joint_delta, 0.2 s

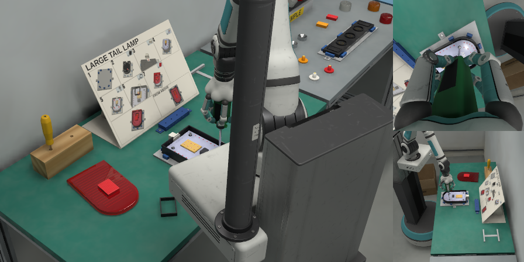R joints 20 21 131 1 26 -138, 434 -133 172, 3 -1 -100, -46 89 -2, 38, tips 0 -28 146, 27 -7 145, 9 24 144, -15 22 145, -25 -8 146. Torso joints 780. Base. Camera -606 655 1140, 65 -44 -62, -55 -84 2

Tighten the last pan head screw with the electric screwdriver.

R494494492498514513485t500523488i471508483m490476486r514476484l530509481
